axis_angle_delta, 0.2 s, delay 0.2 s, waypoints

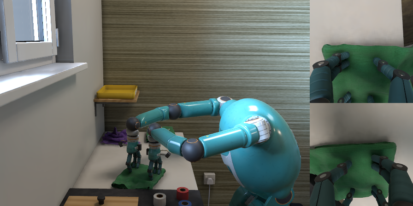R 626 28 42, 0 0 -100, -43 -90 0, 45, tips 0 -31 145, 12 31 147, -12 32 146. L 519 79 25, 0 -1 -100, 44 90 -1, 56, tips 0 37 146, 12 -36 147, -12 -36 146. Base. Camera 620 1496 702, -7 -98 -21, -100 7 1

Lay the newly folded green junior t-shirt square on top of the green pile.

right position: 0.1 0.0 -1.3; rotation: 0.15 -0.02 -0.99 0.3; gripper: 3.4; thumb: 0.0 0.4 0.0; index: 0.0 -0.4 0.0; middle: 0.0 -0.4 0.0
left position: 0.0 0.0 -0.1; rotation: 0.36 0.12 -0.93 0.3; gripper: 5.7; thumb: 0.0 0.0 0.0; index: 0.0 -0.1 0.0; middle: 0.0 -0.1 0.1
base: 0.0 0.0 0.0
